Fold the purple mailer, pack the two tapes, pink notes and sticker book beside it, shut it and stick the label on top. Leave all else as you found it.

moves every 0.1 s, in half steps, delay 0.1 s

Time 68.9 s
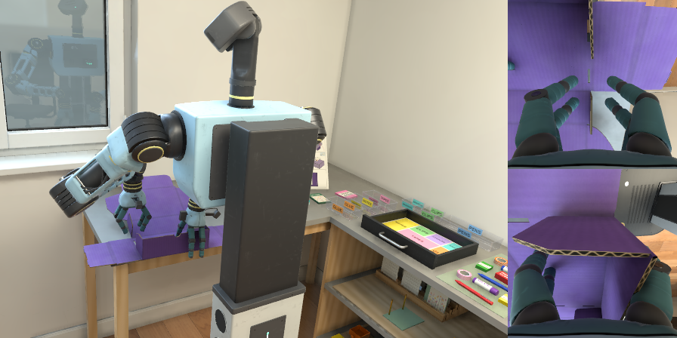C519 R461684586487599495548502412112t519433630i519567631m481566631r481434631e536606616 L413672586500600500412500452039t519528631i519473631m481473631r481527631e397614512

Lm500513498r500488498
Lm500512497r500488497
Rt500507503i500498500 Lm500511498r500489498
Lm500511498r500490498
Lm500510498r500490498
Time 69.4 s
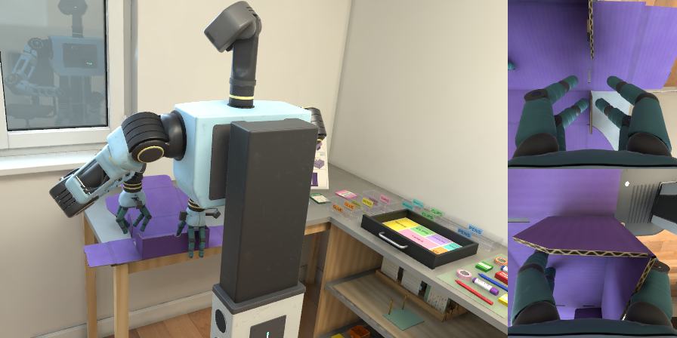C519 R461684586487599495548502412112t519433631i519566631m481566631r481434631e536606616 L413672586500600500412500452039t519528631i519473631m481489629r481511629e397614512

Lm500510497r500490497
Rt500507502 Lm500512495r500489496
hold
Ri500500501
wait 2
Ri500500501 L510510484
Ri500500499 L519520466500502500500
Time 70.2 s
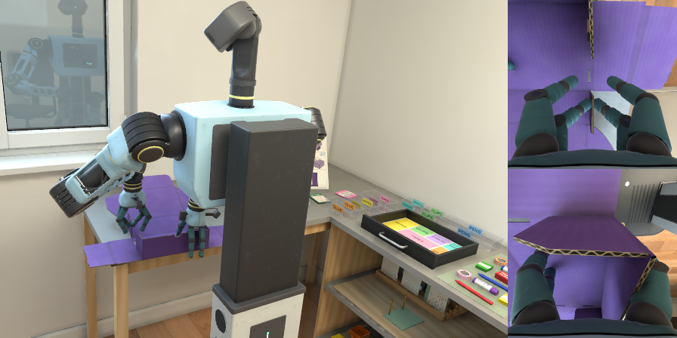C519 R461684586487599495548502412112t518434631i519566631m481566631r481434631e536606616 L413672586500600500412500452039t519528631i519473631m481493629r481508629e397614512

Rt500507503i500500499 L525530455
L527540457500502500500
L527544467501502502500
Rt500508503 L531544481505500503500
Ri500499501 L533536496514500507500
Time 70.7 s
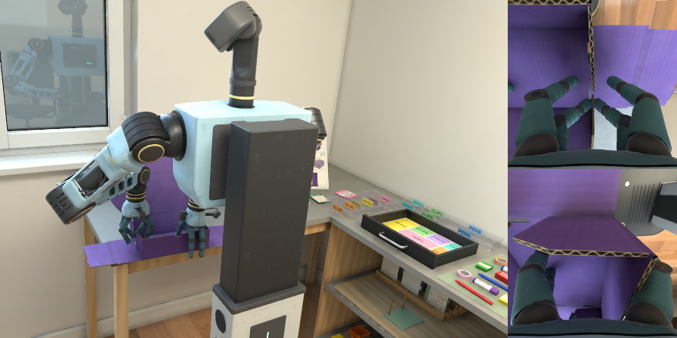C519 R461684586487599495548502412112t518433631i519566630m481566631r481434631e536606616 L418678579499600501412500453039t519528631i519473631m481493629r481508629e397616506

Rt500508502 L535528507519500510500
L526516509516500507500
L516510507
hold
hold
